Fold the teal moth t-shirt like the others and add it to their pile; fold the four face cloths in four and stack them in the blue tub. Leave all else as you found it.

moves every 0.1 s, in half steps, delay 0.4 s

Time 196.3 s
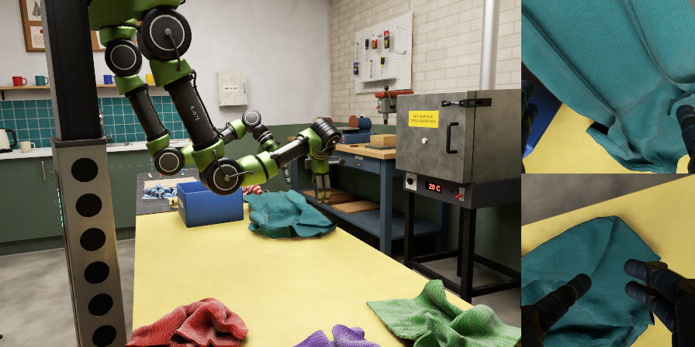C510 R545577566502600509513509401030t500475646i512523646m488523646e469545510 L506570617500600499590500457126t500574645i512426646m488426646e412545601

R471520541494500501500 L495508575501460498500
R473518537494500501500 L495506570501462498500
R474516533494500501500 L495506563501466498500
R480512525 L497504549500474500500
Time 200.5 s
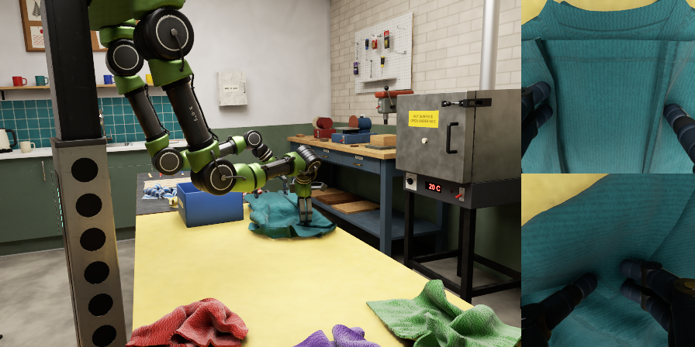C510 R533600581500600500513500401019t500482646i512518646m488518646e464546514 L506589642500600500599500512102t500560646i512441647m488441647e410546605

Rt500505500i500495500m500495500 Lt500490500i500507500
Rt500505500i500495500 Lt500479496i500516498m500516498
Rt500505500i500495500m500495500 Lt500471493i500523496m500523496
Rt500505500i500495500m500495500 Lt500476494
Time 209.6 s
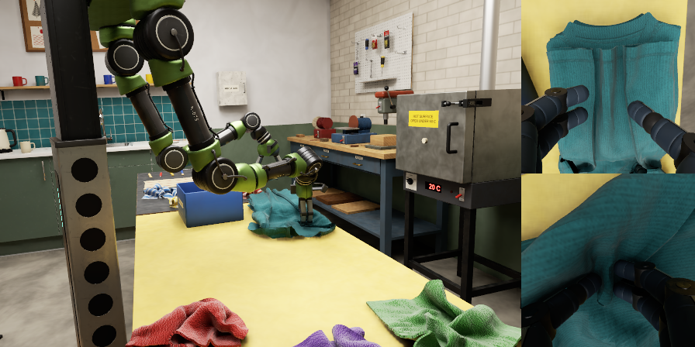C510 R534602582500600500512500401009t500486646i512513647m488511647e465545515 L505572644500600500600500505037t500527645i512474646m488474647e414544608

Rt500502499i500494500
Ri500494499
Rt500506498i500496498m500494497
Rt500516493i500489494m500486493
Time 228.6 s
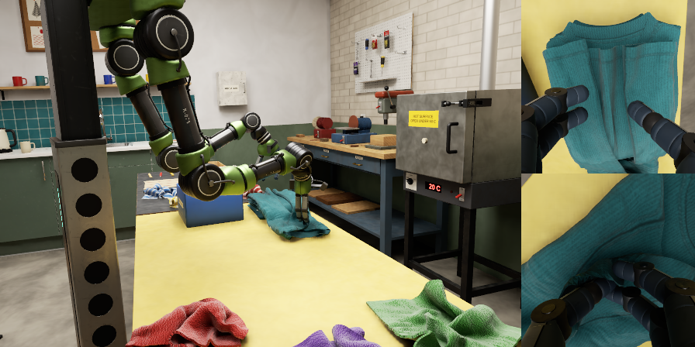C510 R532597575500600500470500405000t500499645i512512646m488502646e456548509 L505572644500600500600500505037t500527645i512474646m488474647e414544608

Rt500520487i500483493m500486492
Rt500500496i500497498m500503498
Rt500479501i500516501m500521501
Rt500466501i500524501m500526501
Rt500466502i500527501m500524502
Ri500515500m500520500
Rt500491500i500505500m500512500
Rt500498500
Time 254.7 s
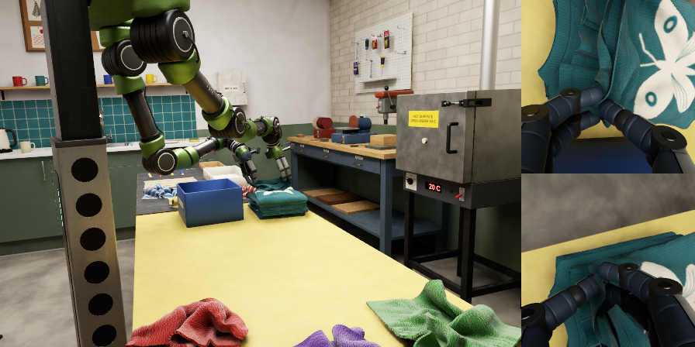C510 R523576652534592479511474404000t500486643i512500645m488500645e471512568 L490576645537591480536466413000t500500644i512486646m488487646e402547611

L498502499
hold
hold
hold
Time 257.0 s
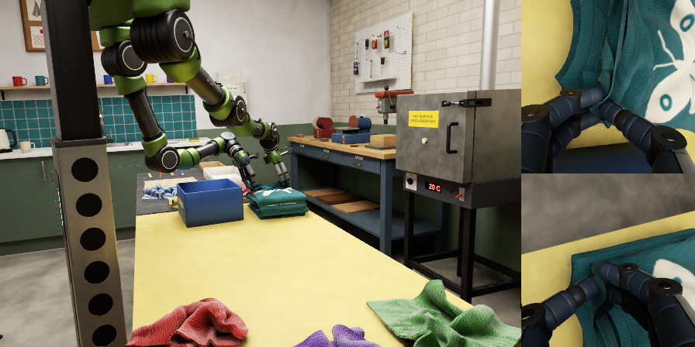C510 R522581658536591481510476404000t500486643i512500645m488500645e471503574 L488581651538589476534462414000t500500644i512486646m488487646e403545615

hold
hold
R497496493
hold
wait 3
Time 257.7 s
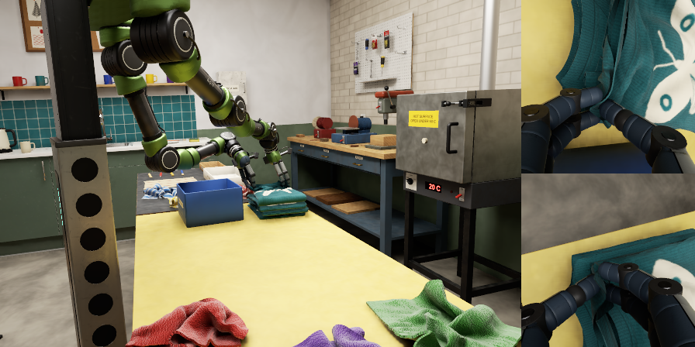C510 R522581658537591481510475404000t500486643i512500645m488500645e471503574 L488581652538589476534462414000t500500644i512486646m488487646e403545615

Rt500517492i500488493m500488493 L497498500t500483489i500515493m500516493
R498496499503500500500t500503498i500505499m500505499 L496498502t500502498i500502498m500502498
R497496500t500487502i500519501m500520501 L497496505t500522501i500487500m500487500
R496496502t500481503i500525502m500525502 L497496505t500528502i500482501m500481501
R496496502503498500500t500478503i500526502m500528502 L497496505t500531502i500480501m500480501
R496496502t500488501i500519501m500520501 L497498505t500519501i500489501m500489501
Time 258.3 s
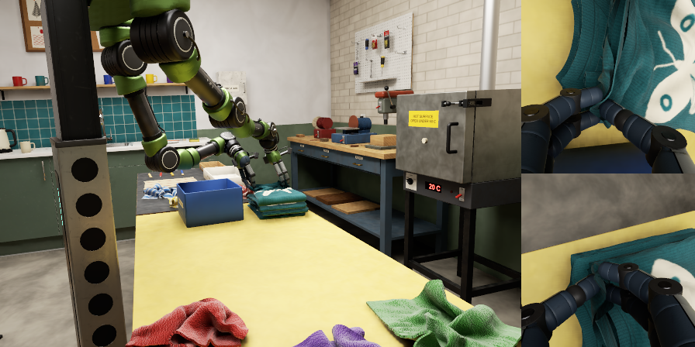C510 R522581657537591481510475404000t500486643i512500645m488500645e471504573 L488581652538589476534462414000t500500644i512486646m488487646e403545615

R496496499503498500500t500496500m500510500 L497496505t500508500i500496500m500496500
R497494500504500498500t500501500 L499496504
R497496500 L499496504502500501500
R497496500 L497498505
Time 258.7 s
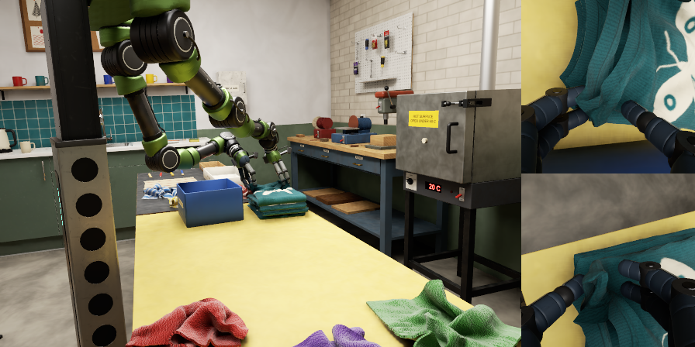C510 R522580659537591482510477403035t500470645i512522647m488522647e471504574 L488581653538589476535462414037t500525645i512472646m488472647e403545616

R496496502503498500500 L497498505
R496494502 L497496505
R496494502503498500500 L498496506
R497494500503500500500 L497496505
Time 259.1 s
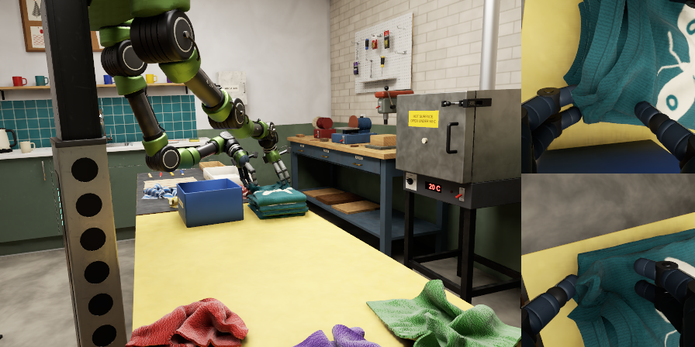C510 R521580659538591484510478403049t500466646i512532647m488532647e470505573 L487581654538589476534463414049t500534645i512468646m488468647e404545617

R497496500504500498500 L497498505
R497496500 L497496505
R496490499503498500500 L497492505504498501500
R497484500504498501500 L497486505506498502500
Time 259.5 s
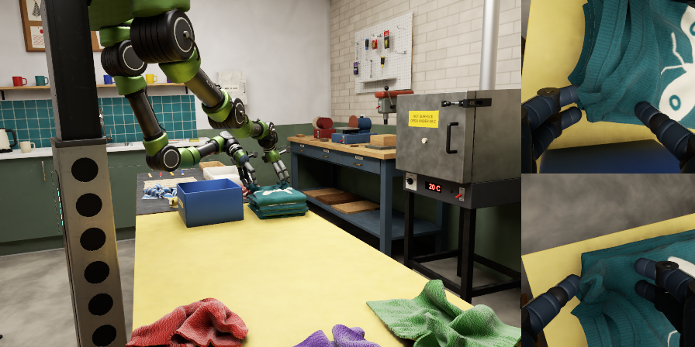C510 R521580660538591485511479403049t500467646i512532647m488532647e470505573 L487581655537590477535463414049t500534645i512468646m488468647e404545617

R496478502508496503500 L497480505508498503500
R496474502510496503500 L497472505510496503500
R497468505512496504500 L497468505510496503500
R496468502510496503500 L495468504510496503500
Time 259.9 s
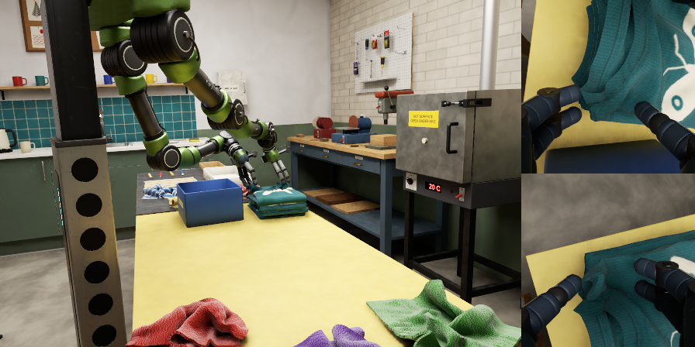C510 R521579661539591487511481402049t500467646i512532647m488532647e469506572 L486580657537590478535464414049t500534645i512468646m488468647e404545618

R498466499509498504500 L496466499510498503500
R498468496508498503500 L497466498510496503500
R501468496508498503500 L498466496510496503500
R501468496506498502500 L499466494509496504500
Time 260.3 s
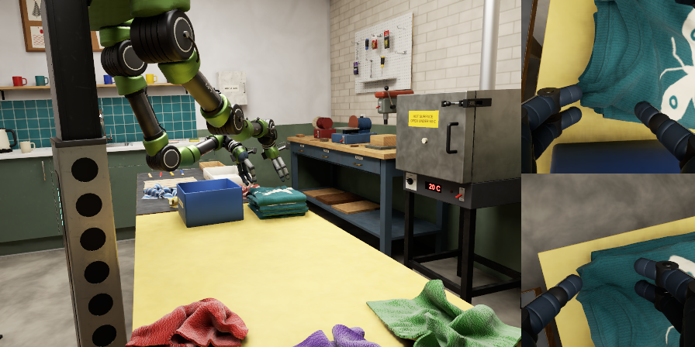C510 R520576662538592492513486402048t500467646i512532647m488532647e469510570 L486577658537592483537469413049t500534645i512468646m488468647e404545617

R500470493505498503500 L500466493508498503500
R499468494505498503500 L500466493508498503500
R499472494505498503500 L499468494508498503500
R499474494505498503500 L499472494508498503500
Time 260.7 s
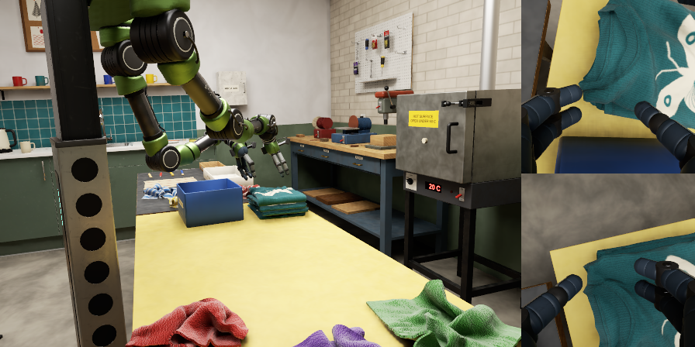C510 R520570663536593497515491402048t500467646i512532647m488532647e469514567 L485571659535593489539475412049t500534645i512468646m488468647e404545617

R499480494503498502500 L499478494506498502500
R501484496 L499484494504498501500
hold
L500494497
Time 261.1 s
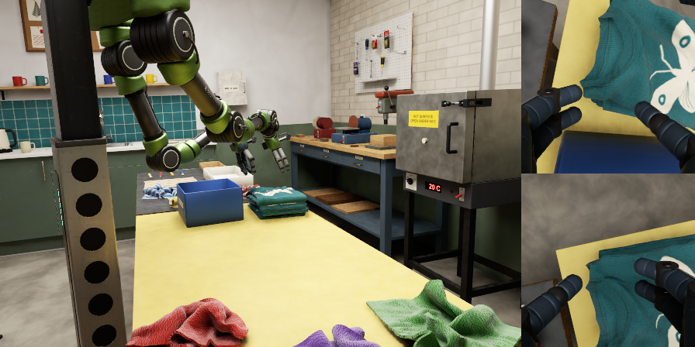C510 R520565663534594501516495402048t500467646i512532647m488532647e469515565 L485566658534594494541480411049t500534645i512468646m488468647e404545616

R500496497502500501500
hold
hold
hold
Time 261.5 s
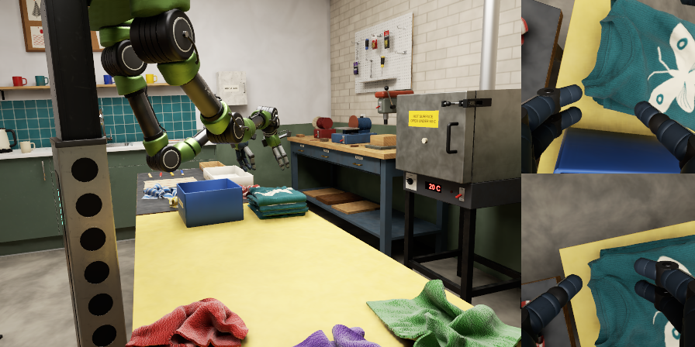C510 R520563662533594502517496402048t500467646i512532647m488532647e470516565 L485563658533594497542483411049t500534645i512468646m488468647e405545616

R507494476500498503500t500494500i500506500m500506500 L506494477502498501500t500506500i500494500m500494500
R517490456499496504500 L514490456502494504500
R531484426501492508500m500505500 L522484427505490506500t500505500
R540480406501490513500 L531480409506488509500
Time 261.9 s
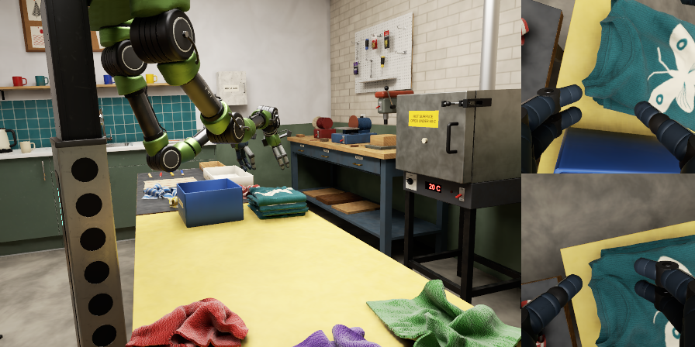C510 R520563662533594503517497402048t500467646i512532647m488532647e470516564 L485563658533594497542483411049t500534645i512468646m488468647e405545616

R547476393500488514500 L534476397506486509500
R549476390500488514500 L538478392506486509500
R549484393500488514500 L537484389504486508500
R548492394498490513500 L539492390504486508500
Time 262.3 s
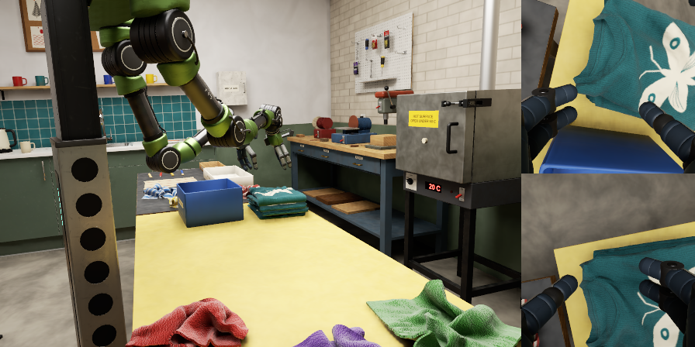C510 R523561655530595504520498402059t500462646i512538647m488537647e472522558 L488561651530595500546485413059t500539645i512463646m488463647e404546611

R547502396496490512500 L540500389501486508500
R546510400497490510500 L543510388500486507500
R544518404496490509500 L543518388498488506500
R545522406497490508500 L542522390497488505500
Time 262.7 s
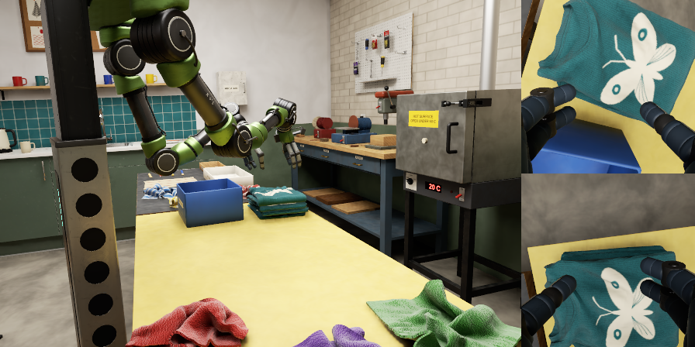C510 R532558637521598506527500404060t500461646i512538647m488538647e477527548 L494558633525597506554491416060t500539645i512462646m488462647e405547605

R543524408497490508500 L542524390497488505500
R544526411497490508500 L543524391497488505500
R544526411497490508500 L543526391498488506500
R543526413497490508500 L544526394498490506500
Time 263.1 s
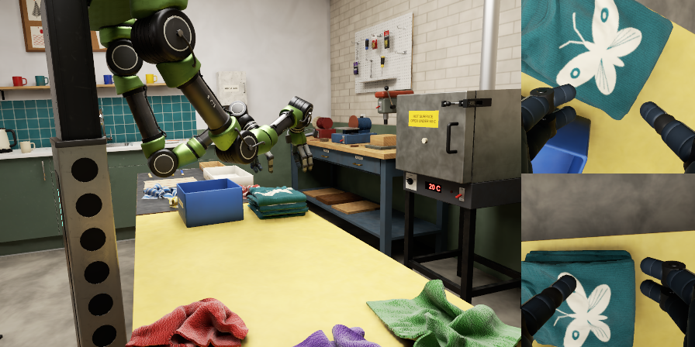C510 R540560620515599505533500406060t500461646i512538647m488538647e480530540 L502560614520598508561494421060t500539645i512462646m488462647e407547600

R539524417498492506500 L538524402498490503500
R535520427498492506500 L533520413498492503500
R526516443 L525514430499492502500
R519510457498496503500 L519510450499494502500
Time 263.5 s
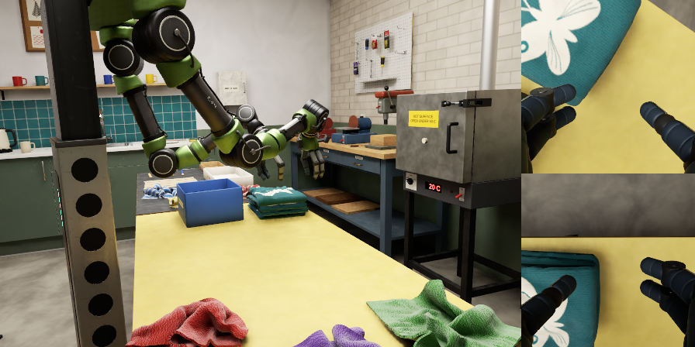C510 R547565605510599505539500408060t500461646i512538647m488538647e484532533 L509565596515599508567495426060t500539645i512462646m488462647e411546595

R509506477 L511506471
L504502488
R498498499
hold
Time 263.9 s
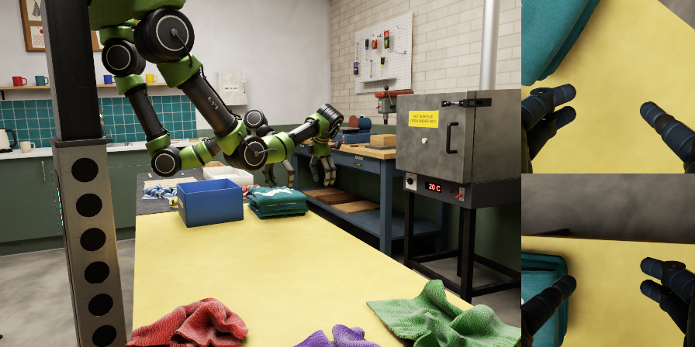C510 R553568593507600504543501410060t500461646i512538647m488538647e486532528 L515568581512599508570497429060t500539645i512462646m488462647e415545592

hold
hold
hold
R498500503 L496498502
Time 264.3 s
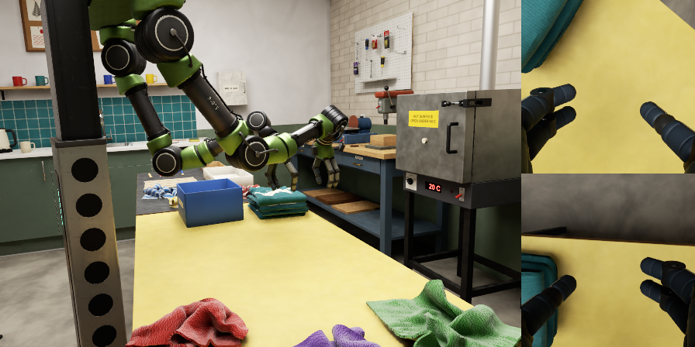C510 R554569591506600504543501410060t500461646i512538647m488538647e487532528 L516569579512599507571497430060t500539645i512462646m488462647e416544591

hold
hold
L497500500
R497498500
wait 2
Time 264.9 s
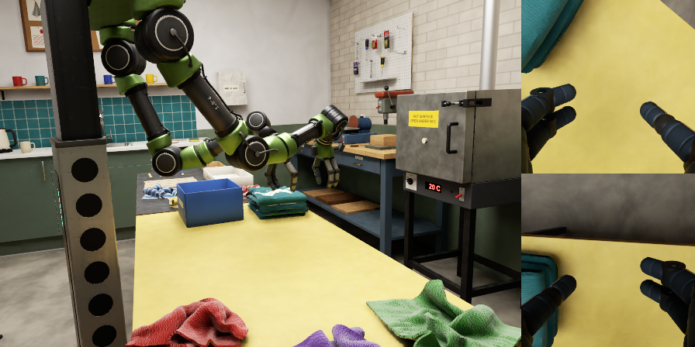C510 R554569591506600504543501410060t500461646i512538647m488538647e487532528 L516569579512599507571496430060t500539645i512462646m488462647e416545592

B500499500
B499495499
B498487496
L500498497 B496478493
B495469491
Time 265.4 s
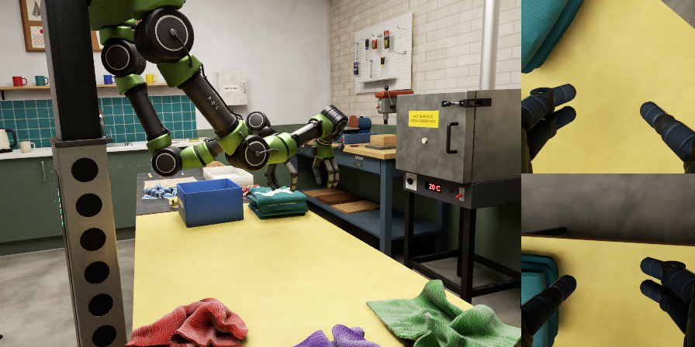C510 R554569591506600504543501410060t500461646i512538647m488538647e487532528 L516569579512599507571496430060t500539645i512462646m488462647e416545591

B494461489
B493455486
B491449484
B490444483
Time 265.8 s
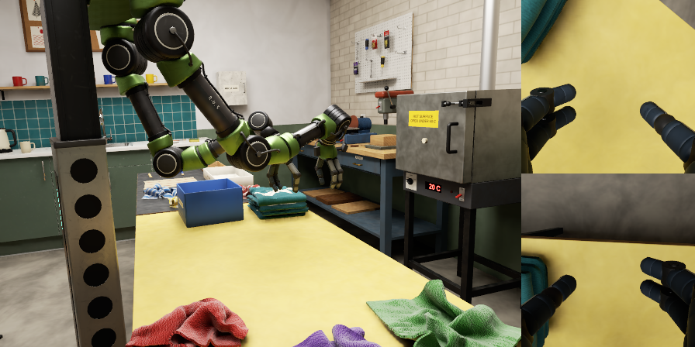C510 R557569584506600503542500409060t500461646i512538647m488538647e489532523 L519569572512599507570496429060t500539645i512462646m488462647e418545587

B489440482
B489437481
B489434480
B488432479
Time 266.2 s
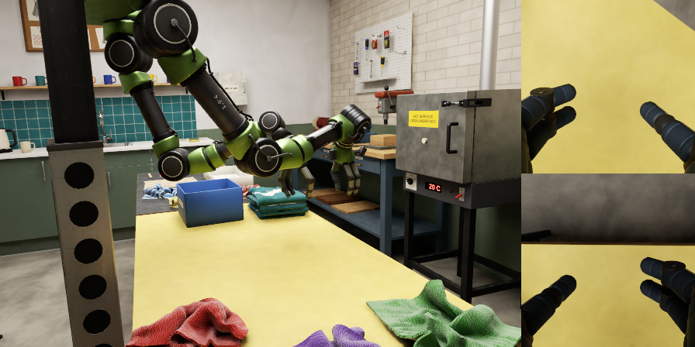C510 R568569554506600503537501407060t500461646i512538647m488538647e496532494 L529569544513599506567496426060t500539645i512462646m488462647e429545562

B488432479
B488433480
B489435481
B489439482
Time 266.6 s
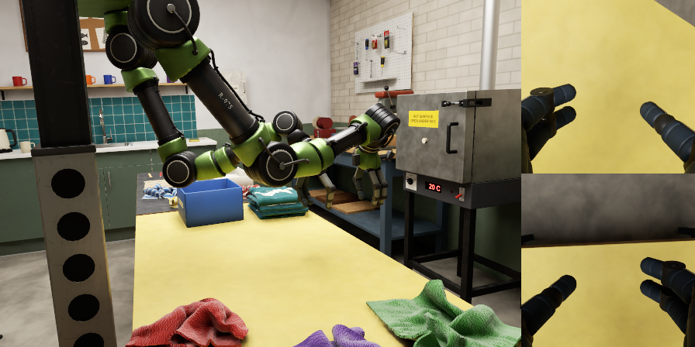C510 R577569522506600503533501405060t500461646i512538647m488538647e502532470 L538569514513599506563496422060t500539645i512462646m488462647e438545541

B490443483
B491448484
B492454485
B494461488
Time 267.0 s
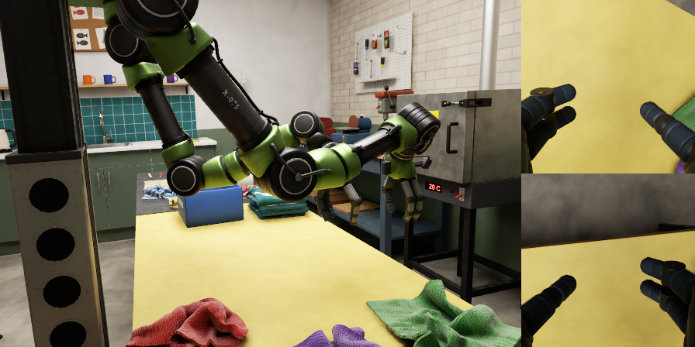C510 R586569479507600503526501404060t500461646i512538647m488538647e509532429 L547569474513599505558497418060t500539645i512462646m488462647e450545504

B495468490
B496476493
B497484495
hold
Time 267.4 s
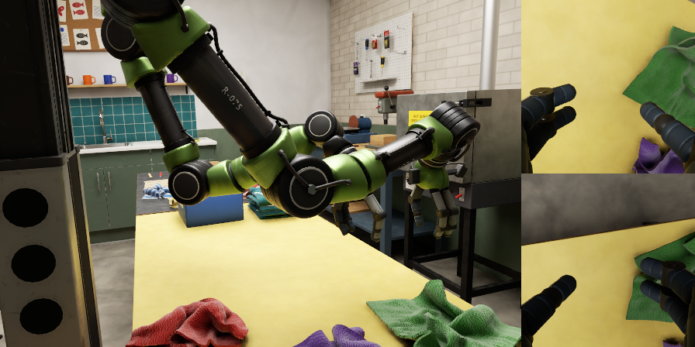C510 R591569454507600503522501403060t500461646i512538647m488538647e511532410 L551569451513599505554497416060t500539645i512462646m488462647e455545487

hold
hold
hold
hold
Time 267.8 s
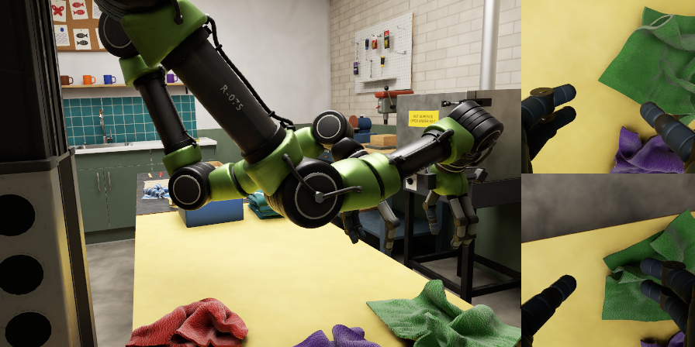C510 R592569442507600502521501402060t500461646i512538647m488538647e512532397 L553569439513599504553497415060t500539645i512462646m488462647e458545475

hold
R497508497500496500500t500501500i500499500m500499500 L499508497502506501500t500499500
R496520500499492502500t500508499i500494499m500494499 L500520500502514501500t500493499i500505500m500505499
R494536500499486504500t500503500i500496500m500497500 L504536501502524501500t500497500i500503500m500503500
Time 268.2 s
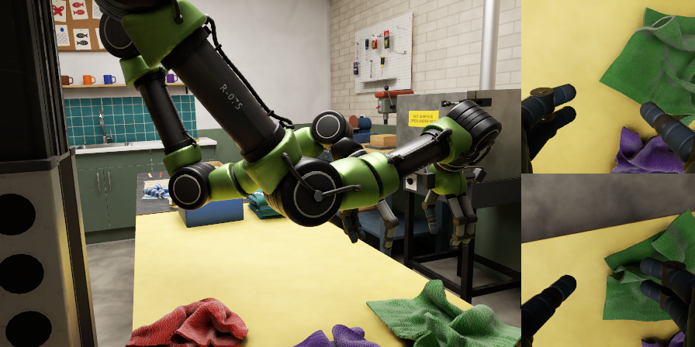C510 R592569443507600502521501402060t500461646i512538647m488538647e512532397 L552569440513599504553496415060t500539645i512462646m488462647e458545475

R494546500498482506500t500508499i500493499m500493499 L506548500504530501500t500493500i500506500m500506500
R493552497498478506500t500517496i500486498m500486498 L507554499503534503500t500484497i500513498m500513498
R493554497498478506500t500499500i500500501m500500501 L508554497503534503500t500496500i500503500m500503500
R493554497499478504500i500503501m500503501 L505554498503536503500t500504501i500498501m500498501
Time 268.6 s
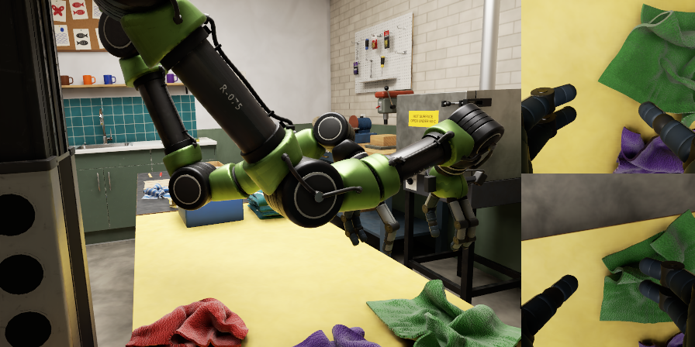C510 R592571442506600502523501403054t500465645i512535646m488535646e512532397 L553571439513599504549497413055t500536645i512464646m488464646e458544475

R493554497499478504500t500490502i500507501m500507501 L505554498504536501500i500494501m500494501
R493554497497480503500 L505552498504532501500
R491552496497482503500 L505552498504528501500
R491552496499486502500 L503552497502522501500
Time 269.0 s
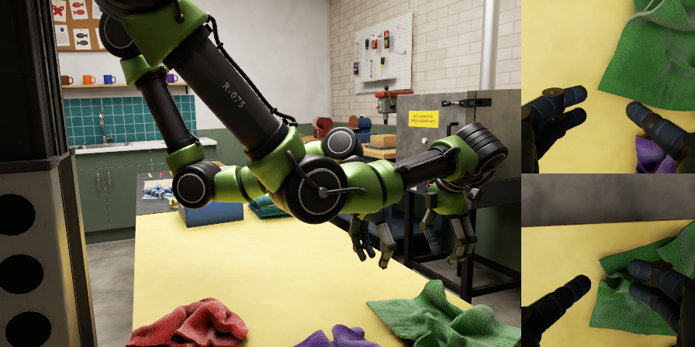C510 R591580442502600501535500406039t500473644i512528646m488528646e514531397 L554580439512599504531500405038t500526644i512472646m488472646e460544475

R491552496500488500500 L503552499502516501500
R489548496 L501550498500510500500
R485542494500494500500 L500542500500506500500
R484532496 L498532499500504500500
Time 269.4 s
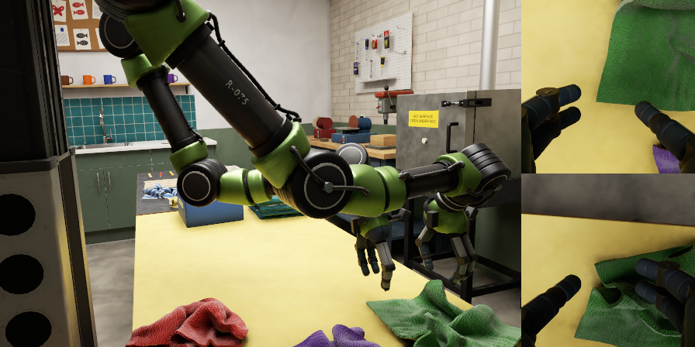C510 R590590441500600500546500411051t500466645i512533647m488533647e516529398 L556590439512599504513502401050t500534646i512467647m488467646e463543475

R485522494 L497522501
R491514496 L497514501
R494508498 L497510501
R496508500 L497508501
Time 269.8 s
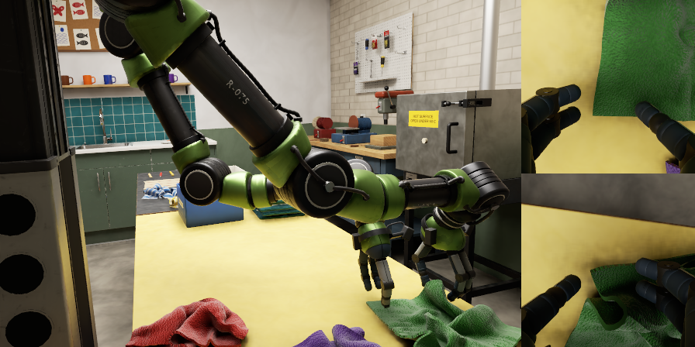C510 R589598440500600500550500413051t500466645i512533647m488533647e516529398 L556598438512599504506503400051t500534646i512467646m488467646e464542475

R496508500 L498510499
R496508500 L500508500
R498508499 L498508499
R498506499 L497508501
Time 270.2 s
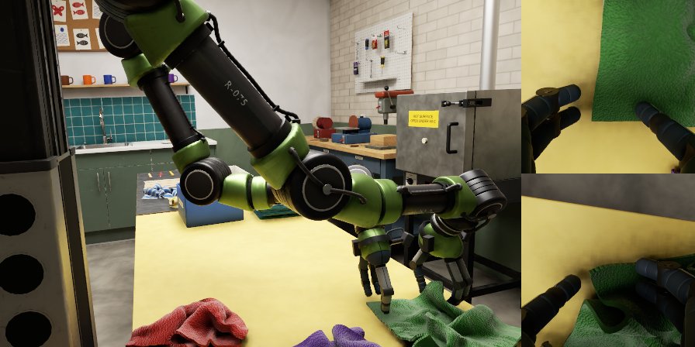C510 R587601440500600500550500414051t500466645i512533647m488533647e515530397 L556601438512599504506503400051t500534646i512467646m488467646e464542475

R498506499 Lt500501500
hold
Lt500502500
hold
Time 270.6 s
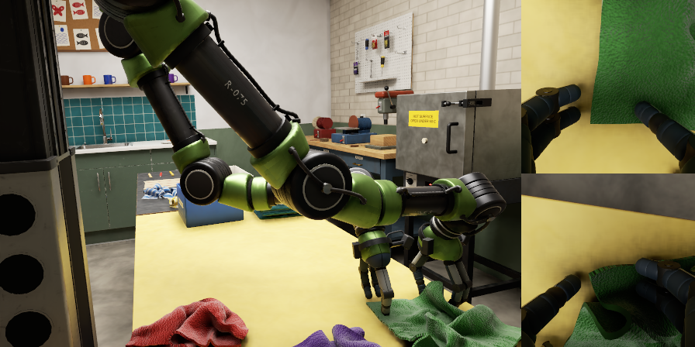C510 R587602440500600500550500414051t500466645i512533647m488533646e515529397 L556602438512599503506503400050t500534646i512467646m488467646e465542475

Rm500501501
L497506501
hold
Rt500505500i500495500m500496500 Lt500496501i500505500m500505500
Rm500495500
Li500505500
Rt500505500i500495500m500495500 Lt500495500i500505500m500505500
Rt500505500 Lt500495500i500505500m500505500
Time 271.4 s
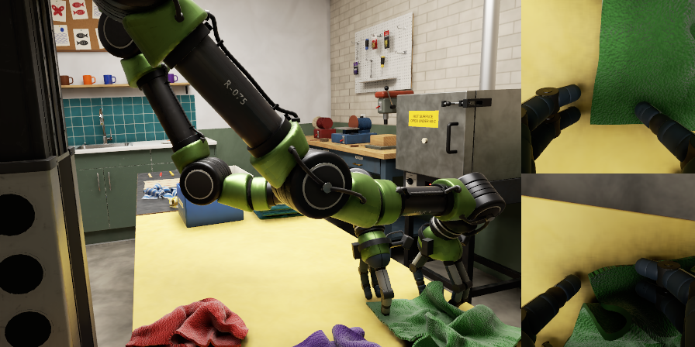C510 R587602440500600500550500413050t500466645i512533646m488533646e516529398 L556602438512599503506502400050t500534645i512467646m488467646e465542475

Rt500505500i500496500m500496500 Lt500495500i500505500m500505500
Rt500505500i500496500m500496500 Lt500495500i500505500m500505500
Rt500505500i500496500 Lt500495500i500505500m500505500
Rt500505500i500496500m500496500 Lt500495500i500505500m500505500
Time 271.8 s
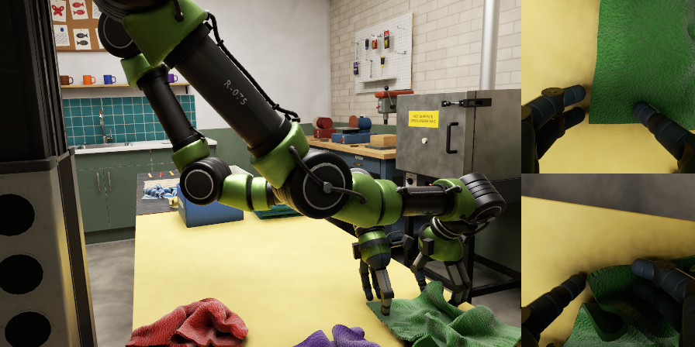C510 R587602440500600500550500413042t500471645i512529646m488530646e516529398 L556602438512599503505502400043t500532646i512472647m488472646e465542475

Rt500505500i500496500 Lt500495500i500505500m500505500
Rt500505500i500496500m500501500 Lt500495500i500505500m500505500
Rt500505500i500496500 Lt500495500i500505500m500505500
Rt500505500i500496500 Lt500495500i500505500m500505500
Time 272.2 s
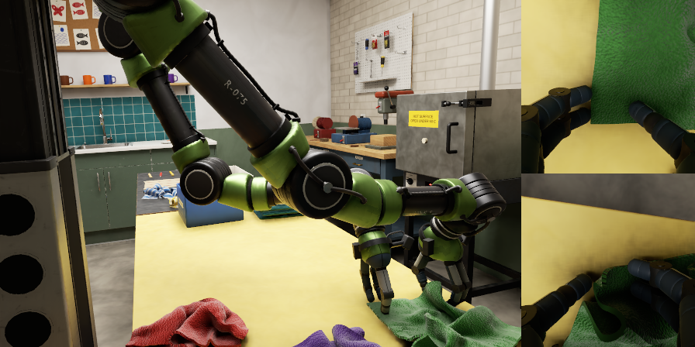C510 R587602440500600500550500413033t500477645i512526646m488528646e516529398 L556602438512599503506502400033t500528645i512478647m488478646e465542475

Rt500505500m500501501 Lt500495500i500505500m500505500
Rt500505500i500496500 Li500505500m500505500
Rt500505500 Lt500496500i500505500m500505500
Rt500505500i500496500m500502501 Lt500496500i500505500m500505500
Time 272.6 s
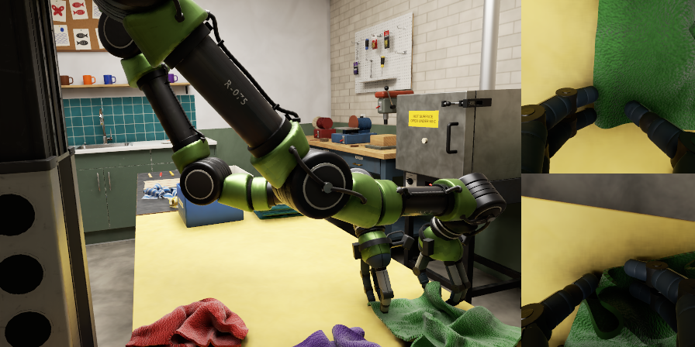C510 R587602440500600500550500413025t500483645i512523646m488527646e516529398 L556602438512599503506502400023t500524645i512483647m488483647e465542475

Rt500505500i500496500 Lt500496500i500505500m500505500
Rt500505500i500501500 Lt500496500i500505500m500505500
Rt500505500i500501500 Lt500496501i500505500m500505500
Rt500505500 Lt500501501i500505500m500506500
